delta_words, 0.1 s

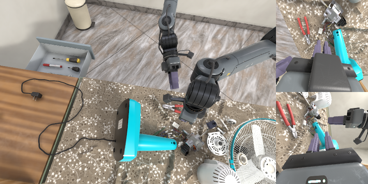R 204 533 272, 14 36 -92, -5 -93 -37, 22. L 232 534 132, 15 99 -8, -46 0 -89, 12. Base. Camera 1476, 6 91 41, 100 -7 0

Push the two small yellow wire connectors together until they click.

R right 1 tipaway 0 L right 1 tipaway 0 B522475547
